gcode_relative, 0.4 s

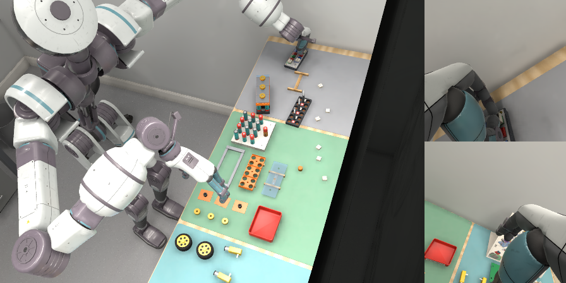R 628 -121 408, 0 0 -100, 100 0 0, 119, tips 21 -14 152, 30 130 154, 6 130 155. L 482 866 36, 0 1 -100, 17 -99 -1, 0, tips 24 -47 134, 27 -68 136, 9 -54 93. Base. Camera 1128 -562 1558, -40 42 -82, 83 54 -14

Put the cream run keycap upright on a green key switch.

T2 G91 G1 X0.2 Y0.0 Z-8.6
T2 M100 (thumb) 1.9 -10.8 -6.2
T2 M100 (index) 1.9 10.5 -6.4
T2 M100 (middle) 0.0 0.5 -3.7
